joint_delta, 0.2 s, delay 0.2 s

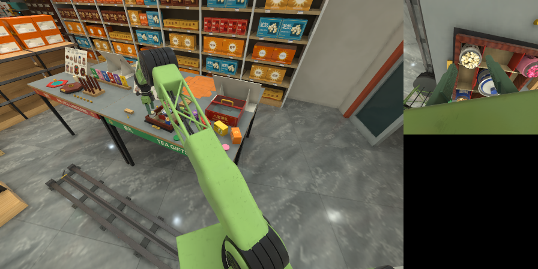R joints -16 57 65 0 58 -53, 1042 277 93, 0 0 -100, 93 -36 0, 62. Torso joints 619. Base. Head -16 43. Camera 20 172 745, 70 -20 -69, -28 -96 0

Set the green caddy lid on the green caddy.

R511430633501439489503 B500500500
